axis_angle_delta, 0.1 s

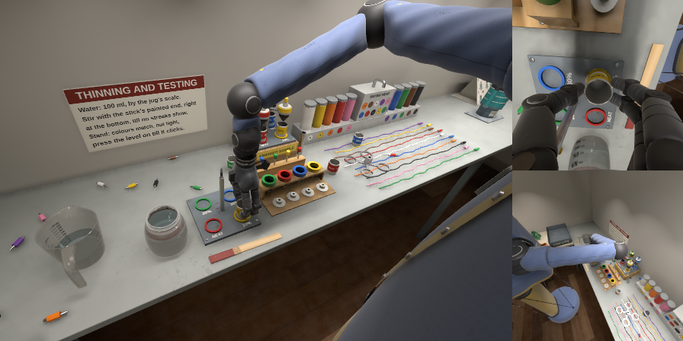R 627 -52 71, 1 0 -100, -99 14 -1, 42, tips 0 -33 177, 15 32 178, -15 31 178. Base. Camera 154 286 695, 60 -49 -63, -58 -81 7

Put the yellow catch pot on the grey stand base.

position: 0.0 -2.3 2.7; rotation: -0.66 0.74 0.12 0.1; gripper: 5.2; thumb: 0.0 -0.6 0.0; index: 0.0 0.6 0.0; middle: 0.0 0.6 0.0
base: 0.0 0.0 0.0
